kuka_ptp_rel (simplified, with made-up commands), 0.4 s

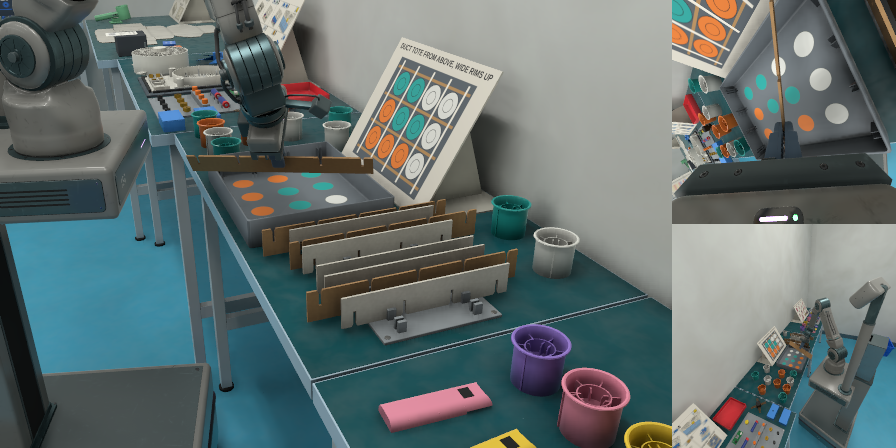R joints 22 30 -11 126 53 52 -64, 431 -79 871, 13 57 -81, -16 -80 -58, 2. Torso joints 494. Base. Camera 423 -1113 1236, 9 90 -43, 99 -10 -1

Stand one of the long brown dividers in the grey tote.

PTP_REL {A1 -4.87, A2 -7.63, A3 -1.03, A4 9.83, A5 6.50, A6 -13.79, A7 8.50}
GRIP(0.0)
